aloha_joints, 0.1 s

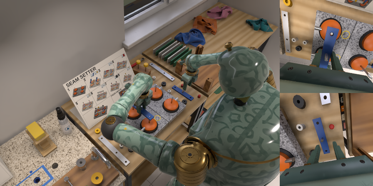R joints 57 63 -73 106 97 -93 71, 413 -336 68, 0 1 -100, -1 -100 -1, 42. L joints 83 16 -90 90 112 -107 109, 454 36 145, -2 3 -100, 1 -100 -3, 29. Torso joints 367. Base. Camera -19 558 1123, 44 -47 -77, -71 -70 2
[1.443, 0.280, -1.573, 1.579, 1.959, -1.868, 1.907, 0.27, 0.997, 1.098, -1.279, 1.851, 1.686, -1.615, 1.237, 0.38, 0.367, 0.000, 0.000, 0.000]

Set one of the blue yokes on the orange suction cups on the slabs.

[1.427, 0.277, -1.575, 1.567, 1.939, -1.858, 1.895, 0.20, 0.996, 1.098, -1.279, 1.850, 1.686, -1.615, 1.237, 0.38, 0.367, 0.000, 0.000, 0.000]
